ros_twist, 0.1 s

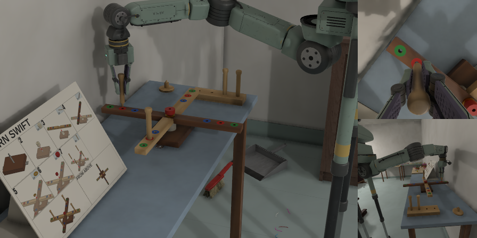R 820 208 144, 0 -1 -100, -74 -68 1, 14. Base. Camera -57 1765 898, 36 -82 -44, -92 -39 -1

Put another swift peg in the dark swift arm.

twist: {linear: {x: 0.001, y: -0.002, z: -0.023}, angular: {x: -0.02, y: 0.05, z: -0.01}}
gripper: {position: 0.000}
cmd_vel: {linear: {x: 0.000, y: 0.000}, angular: {z: 0.00}}
